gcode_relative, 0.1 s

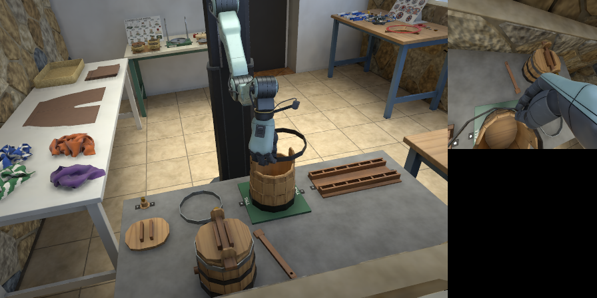R 690 153 283, -36 25 -90, 81 -40 -44, 0, tips 20 45 149, 27 63 149, 5 64 149, -17 62 145. Base. Camera 1584 55 935, -83 -7 -56, -3 100 -8

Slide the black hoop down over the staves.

G91 G1 X-0.7 Y-0.8 Z-2.9 A0.2 B-0.1 C1.5 S0.0
